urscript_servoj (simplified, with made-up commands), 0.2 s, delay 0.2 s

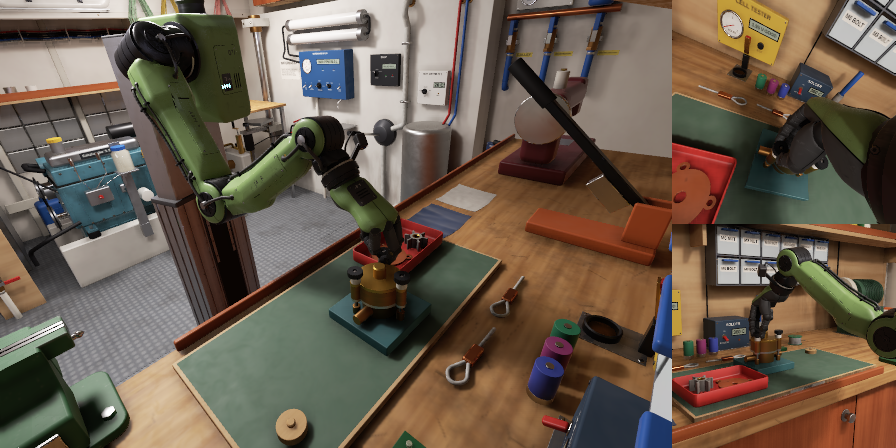R joints 29 10 98 -90 29, 615 -241 1022, 8 14 -99, 88 -47 0, 13, tips 11 31 124, 24 60 126, 7 59 124, -11 43 56. Torso joints 802. Camera 772 -700 1347, -41 77 -48, 90 44 -6
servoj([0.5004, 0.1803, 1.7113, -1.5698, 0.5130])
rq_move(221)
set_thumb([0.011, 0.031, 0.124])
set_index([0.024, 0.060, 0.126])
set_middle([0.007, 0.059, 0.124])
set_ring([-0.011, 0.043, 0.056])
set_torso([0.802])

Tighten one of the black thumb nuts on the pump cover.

servoj([0.5030, 0.1776, 1.7070, -1.5702, 0.5147])
rq_move(254)
set_thumb([0.029, 0.067, 0.107])
set_index([0.020, 0.038, 0.117])
set_middle([0.005, 0.044, 0.117])
